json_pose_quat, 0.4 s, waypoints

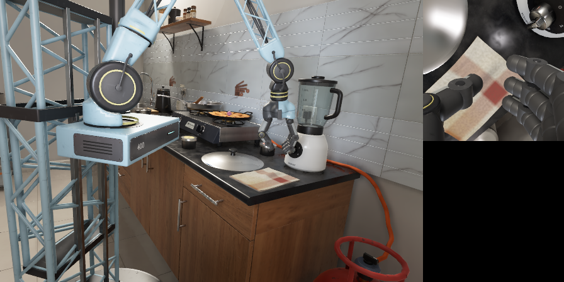R 532 329 936, 10 18 -98, 99 4 11, 27, tips 0 -26 176, 30 24 178, 0 24 178, -30 24 178. Base. Camera 506 -667 1157, -22 95 -23, 97 24 7
{"arm": {"position": [0.532, 0.329, 0.936], "rotation": [0.024, -0.684, -0.722, -0.101], "gripper": 0.027, "thumb": [0.000, -0.026, 0.176], "index": [0.030, 0.024, 0.178], "middle": [0.000, 0.024, 0.178], "ring": [-0.030, 0.024, 0.178]}, "base": [0.000, 0.000, 0.000]}

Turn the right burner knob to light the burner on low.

{"arm": {"position": [0.424, 0.448, 0.982], "rotation": [0.081, -0.776, -0.583, -0.226], "gripper": 0.028, "thumb": [0.000, -0.027, 0.175]}}
